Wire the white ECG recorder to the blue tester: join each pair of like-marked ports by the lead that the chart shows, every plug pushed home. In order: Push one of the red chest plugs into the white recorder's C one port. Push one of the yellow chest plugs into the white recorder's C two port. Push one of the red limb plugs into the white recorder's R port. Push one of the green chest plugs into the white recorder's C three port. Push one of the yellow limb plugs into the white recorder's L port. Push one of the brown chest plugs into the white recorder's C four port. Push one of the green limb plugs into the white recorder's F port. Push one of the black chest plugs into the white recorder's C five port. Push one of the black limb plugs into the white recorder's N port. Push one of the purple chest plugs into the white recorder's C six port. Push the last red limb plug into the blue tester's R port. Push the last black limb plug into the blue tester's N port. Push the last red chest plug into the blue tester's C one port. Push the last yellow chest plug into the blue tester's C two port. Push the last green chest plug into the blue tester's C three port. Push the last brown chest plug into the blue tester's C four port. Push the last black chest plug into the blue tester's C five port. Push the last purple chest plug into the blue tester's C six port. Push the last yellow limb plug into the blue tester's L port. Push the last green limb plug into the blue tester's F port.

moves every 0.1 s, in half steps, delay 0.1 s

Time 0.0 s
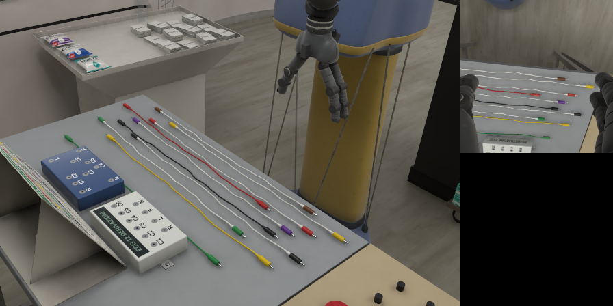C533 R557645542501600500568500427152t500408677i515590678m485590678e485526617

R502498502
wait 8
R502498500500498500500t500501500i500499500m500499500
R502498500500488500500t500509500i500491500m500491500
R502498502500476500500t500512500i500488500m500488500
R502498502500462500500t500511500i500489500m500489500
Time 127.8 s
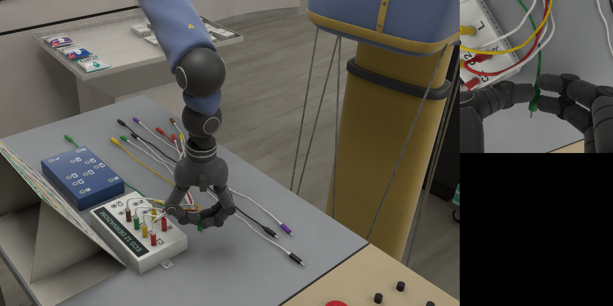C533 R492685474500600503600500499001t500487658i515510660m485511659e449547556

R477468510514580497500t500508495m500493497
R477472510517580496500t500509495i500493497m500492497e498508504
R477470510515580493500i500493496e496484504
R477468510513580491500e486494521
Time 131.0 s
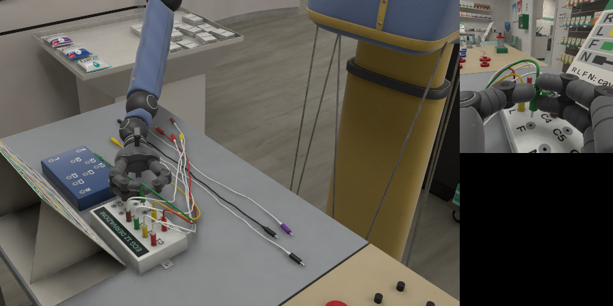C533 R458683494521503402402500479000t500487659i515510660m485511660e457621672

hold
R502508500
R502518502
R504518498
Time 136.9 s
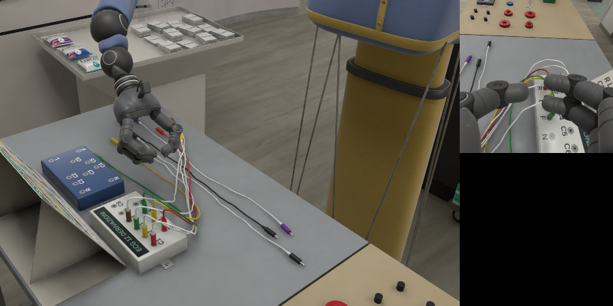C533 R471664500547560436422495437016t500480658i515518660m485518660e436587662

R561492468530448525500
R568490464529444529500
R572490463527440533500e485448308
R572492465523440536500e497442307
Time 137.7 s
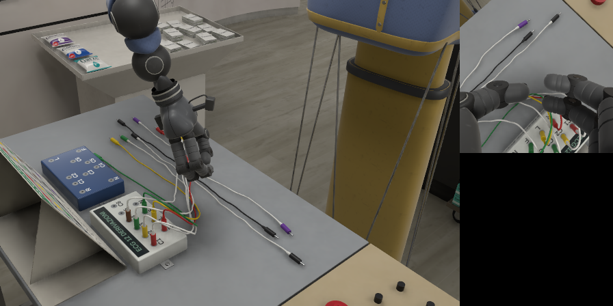C533 R498664488537593497498498400016t500480658i515518660m485518660e435569592

R573508469499426528500e550450356
R567510470496428522500e549414366
R563512474496430516500e553382373
R559514476495428512500e560382381
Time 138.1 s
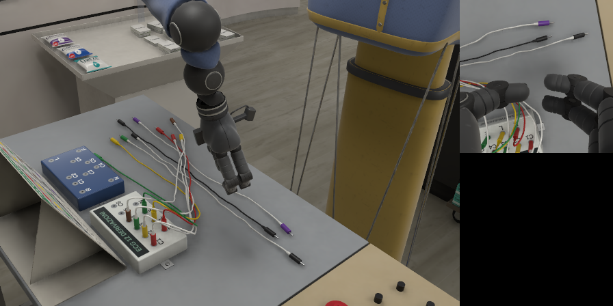C533 R512667482519598510549499413016t500480658i515518660m485518660e445551563

R558516478495426510500e564426396
R558516478493424507500
R558520478493424505500
R558520478491424505500e557484431
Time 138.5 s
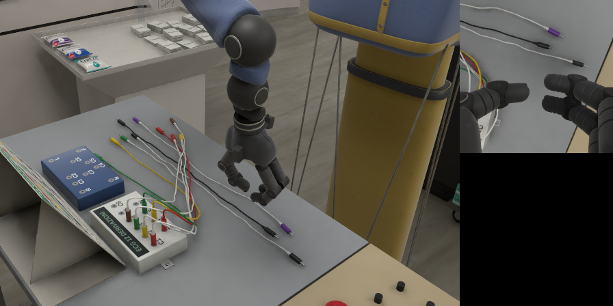C533 R523671477507599513588500452016t500480658i515518660m485518660e458541544

R560520478492424503500
R560518478490424503500
R558520478490424501500
R558518478490424499500
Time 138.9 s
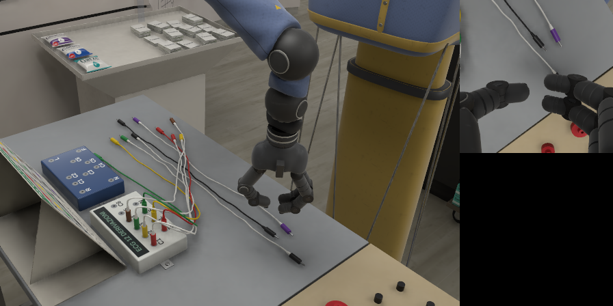C533 R535676472499600508600500507016t500480658i515518660m485518660e469538532

R558520478490426497500
R554524479490428497500
R550530483492432497500
R533540489494456497500
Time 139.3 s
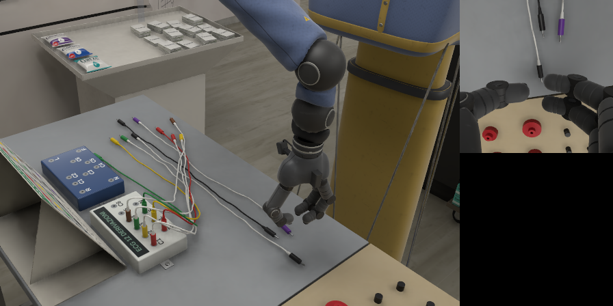C533 R546682467499600501582500557016t500480658i515518660m485518660e477538525

R517546496498482498500
R504532500
R500510500
hold
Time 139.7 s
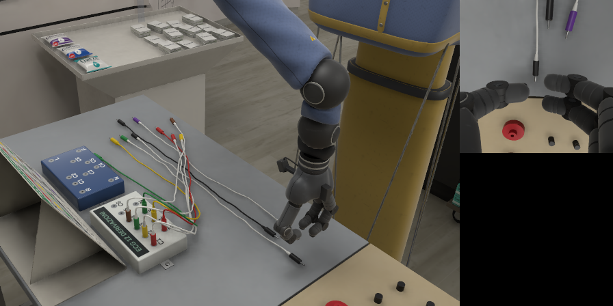C533 R548689466500600501577500563016t500480658i515518660m485518660e479543524

hold
R497528508498500500500
R491560513498498500500
R486580519500496500500
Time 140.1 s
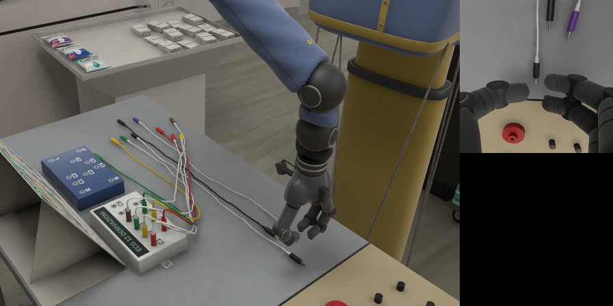C533 R547695468500600500577500564016t500480658i515518660m485518660e478547525

R486578517500496500500
R493564511e504540502
R499542506e508530499
R504520500
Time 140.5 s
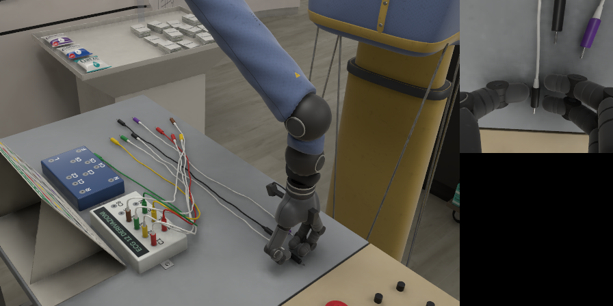C533 R544709470500600500576500565016t500480658i515518660m485518660e479556526

hold
Rt500500501
hold
Rt500504501i500497501m500497501
Rt500505501i500496501m500496501
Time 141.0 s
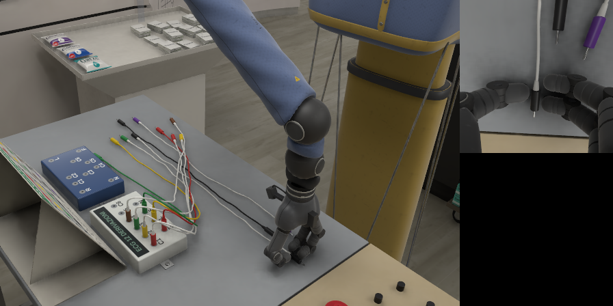C533 R545709470500600500576500565015t500480658i515518659m485518659e479557526

hold
Rt500503501i500496501m500496501
Rt500503501i500496501m500496501
Rt500498501i500496501m500501501
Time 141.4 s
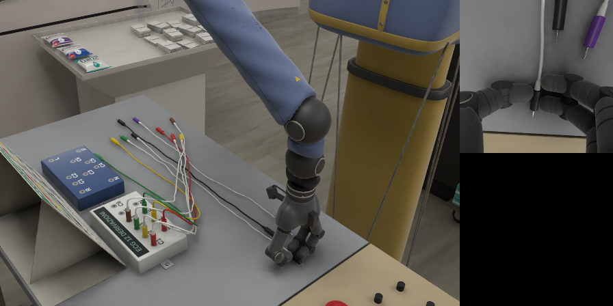C533 R545709470500600500576500565006t500485658i515513660m485514660e479557526

Rt500502498i500498499m500498499
Rt500503498i500498499m500497499
R500502500
R500482500
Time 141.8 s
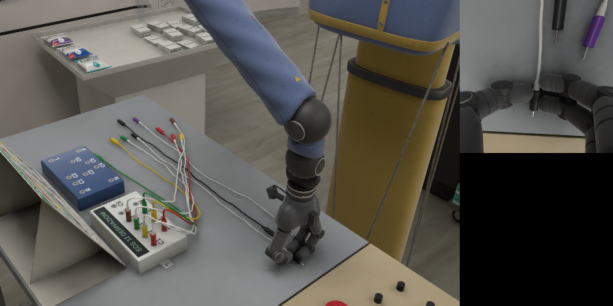C533 R545709470500600500576500565005t500485658i515512659m485513659e479557526

R500462502500504502500
R495440510500522500500
R488428517500544500500e463470527
R480424524500564500500e456474534
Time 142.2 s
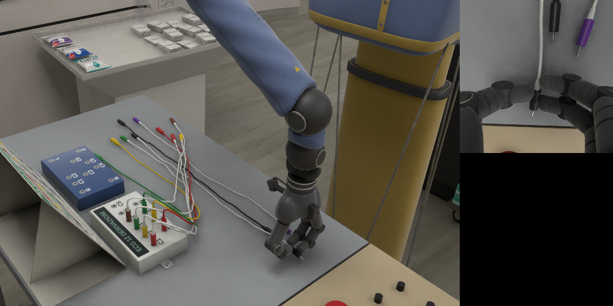C533 R543700471500600500583500556005t500485658i515512660m485513660e473551529

R473430526504576500500e458480534
R460442520508580501500
R448450513510582501500
R437462510514582499500
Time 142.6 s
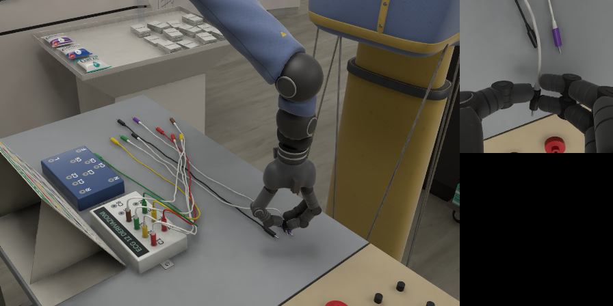C533 R536686476500600502600500505004t500485658i515512660m485513660e464548538

R431470507516580498500e464506541
R429472507515580495500e459510548
R427470505513580493500e454510556
R429474509513578491500e452514564
